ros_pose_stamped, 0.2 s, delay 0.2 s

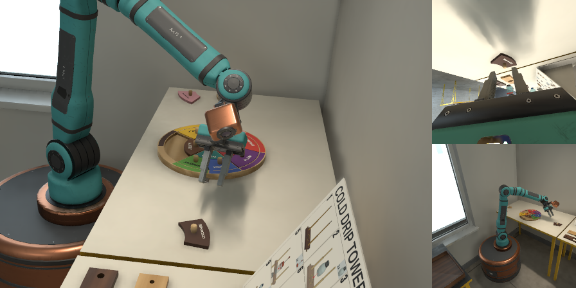R 684 -214 90, 11 -64 -76, 98 17 -1, 34. Base. Camera 1132 -1115 687, -39 80 -45, 88 46 6
pose: {position: {x: 0.6837, y: -0.2139, z: 0.0902}, orientation: {x: 0.603, y: 0.719, z: -0.225, w: 0.264}}
gripper: {position: 0.0336}
base: {forward: 0.0000, left: 0.0000, turn_left: 0.000}

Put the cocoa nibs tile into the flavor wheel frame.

pose: {position: {x: 0.6944, y: -0.2826, z: 0.0750}, orientation: {x: 0.645, y: 0.679, z: -0.242, w: 0.254}}
base: {forward: 0.0000, left: -0.0001, turn_left: 0.000}
